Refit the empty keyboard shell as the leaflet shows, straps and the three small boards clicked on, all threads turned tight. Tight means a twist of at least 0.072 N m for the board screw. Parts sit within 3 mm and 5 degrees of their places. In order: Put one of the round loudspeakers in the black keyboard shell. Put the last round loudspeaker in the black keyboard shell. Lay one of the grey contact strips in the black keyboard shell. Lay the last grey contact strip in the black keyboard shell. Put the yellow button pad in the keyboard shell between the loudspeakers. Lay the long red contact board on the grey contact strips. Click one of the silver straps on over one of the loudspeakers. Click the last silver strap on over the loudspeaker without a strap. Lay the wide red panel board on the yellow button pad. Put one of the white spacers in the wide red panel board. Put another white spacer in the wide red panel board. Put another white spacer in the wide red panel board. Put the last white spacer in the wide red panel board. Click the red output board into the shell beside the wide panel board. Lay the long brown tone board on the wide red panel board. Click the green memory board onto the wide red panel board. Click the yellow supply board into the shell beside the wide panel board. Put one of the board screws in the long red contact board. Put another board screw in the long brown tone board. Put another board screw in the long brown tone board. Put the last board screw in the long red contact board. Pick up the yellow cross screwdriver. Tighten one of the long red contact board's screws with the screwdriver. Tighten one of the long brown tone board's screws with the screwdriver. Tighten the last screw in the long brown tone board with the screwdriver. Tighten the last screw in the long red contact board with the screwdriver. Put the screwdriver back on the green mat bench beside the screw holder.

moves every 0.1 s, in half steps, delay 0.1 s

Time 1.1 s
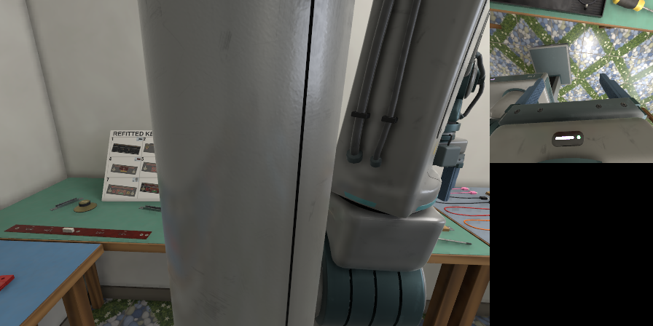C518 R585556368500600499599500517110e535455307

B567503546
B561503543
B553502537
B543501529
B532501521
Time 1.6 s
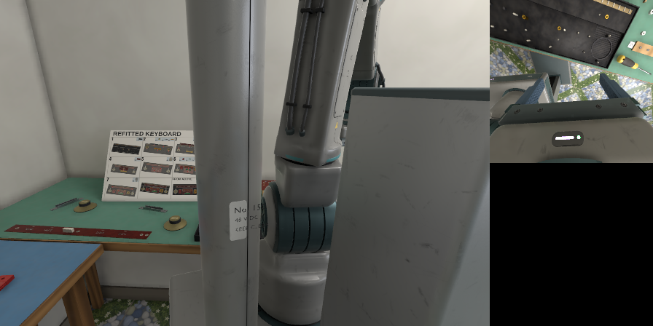C518 R567556403500600499595500531110e527455336

B520501513
R503500497
hold
hold
hold
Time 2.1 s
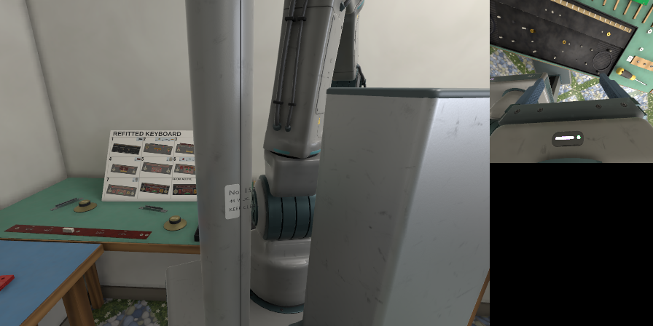C518 R564556409500600500594500533110e525455341

hold
hold
R478504504502500501500 B500500500
R454508510
R416514518506498502500
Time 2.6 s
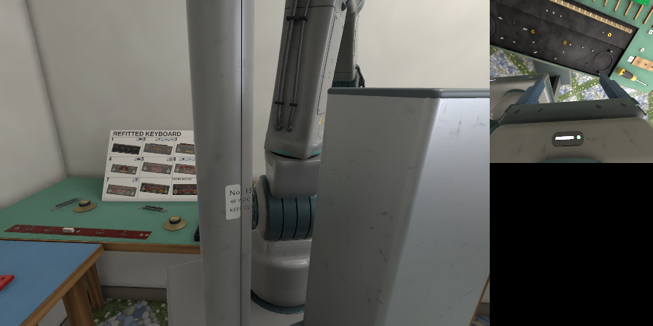C518 R560557410500600500594500533110e525455340

R389516525508498502500
R370520527509496505500
R366520526509498505500
R366522526509498505500
R366520526509498505500
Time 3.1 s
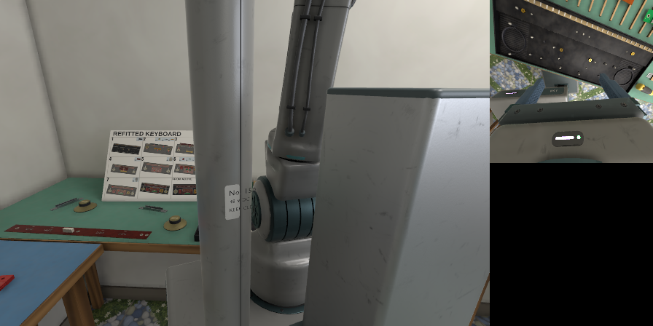C518 R529561416498600507594499535110e525456337

R365522528509496505500
R365522528509496505500
R365520528509498505500
R365520530509498505460
R365520530509498505460
